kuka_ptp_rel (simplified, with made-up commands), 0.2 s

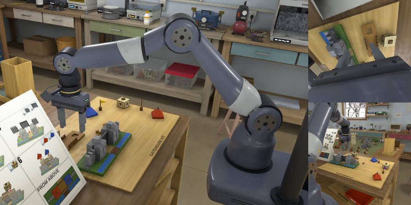R joints -20 54 49 0 77 -73, 621 203 112, -1 0 -100, 100 4 -1, 62. Torso joints 487. Base. Camera 119 879 622, 29 -85 -45, -93 -35 7

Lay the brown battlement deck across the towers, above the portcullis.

PTP_REL {A1 2.04, A2 5.82, A3 -6.34, A4 -0.35, A5 0.51, A6 -1.61}
